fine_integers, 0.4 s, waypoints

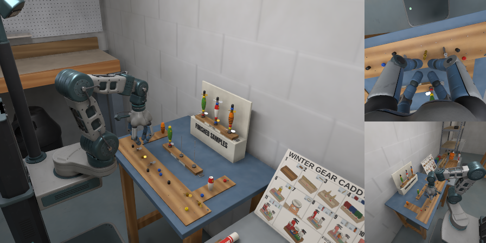R 365 -72 111, 0 0 -100, 83 56 0, 23, tips 0 -21 157, 21 0 157, 0 21 157, -21 0 158. Base. Camera -91 -1057 784, 50 72 -47, 82 -57 1
36480,-7177,11113,14792,27705,46,2260,0,-2096,15723,2062,0,15719,0,2064,15713,-2086,0,15762,0,0,0

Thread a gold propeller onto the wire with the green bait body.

36530,-7157,2604,14786,27715,44,2277,0,-2101,15720,2099,0,15727,0,2031,15699,-2099,0,15759,3,1,3
